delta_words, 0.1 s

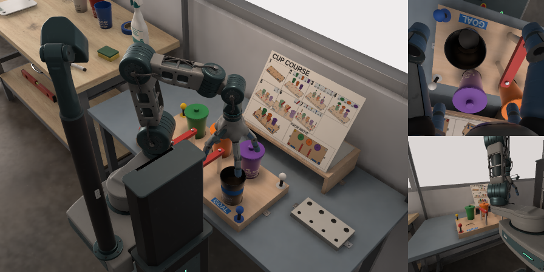R 85 1020 1026, 0 100 0, -23 0 97, 160, tips 0 -93 157, 93 0 157, 0 94 157, -94 0 157. Base. Camera 1226, 0 68 74, 100 0 0

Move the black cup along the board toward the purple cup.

R left 4 up 16 away 8 tipaway 0t500500499i500500500m500500500r500500500 B500500500
